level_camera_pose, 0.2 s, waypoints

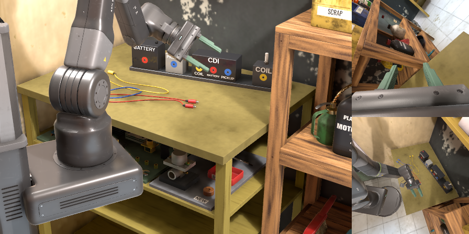R 100 593 1620, 83 45 -33, -55 73 -39, 55. Base. Camera 811, 0 43 90, 100 1 0
R525648655583545467445573461055 B500500500

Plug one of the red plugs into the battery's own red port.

R524650658580553471440576474055
